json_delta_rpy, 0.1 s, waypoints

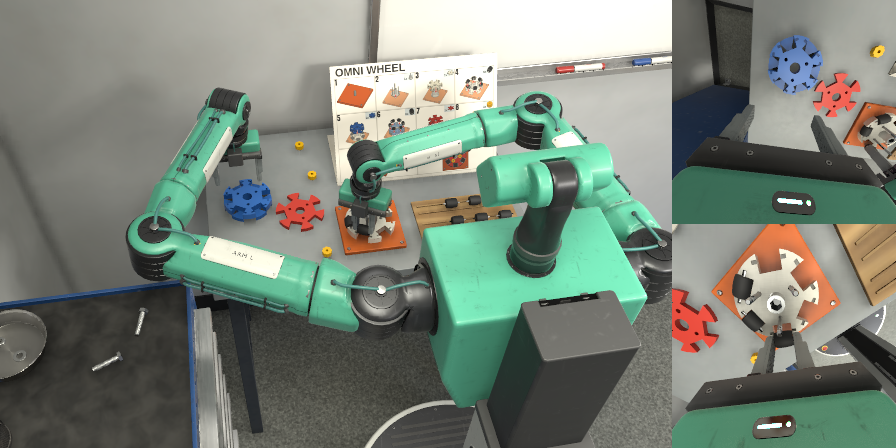R 452 194 68, -1 -1 -100, -50 -87 1, 27. L 569 468 157, 0 0 -100, 0 -100 0, 85. Base. Camera -615 450 1362, 64 -11 -76, -17 -99 1

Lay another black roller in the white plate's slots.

{"right": {"position": {"x": 1.2, "y": -0.5, "z": -0.3}, "rotation": {"roll": 0.2, "pitch": -0.3, "yaw": 0.0}, "grip": 0.12}, "left": {"position": {"x": -0.3, "y": 0.0, "z": 0.4}, "rotation": {"roll": 0.2, "pitch": 0.0, "yaw": 0.5}}, "base": {"forward": -0.7, "left": -0.3, "turn_left": 0.0}}
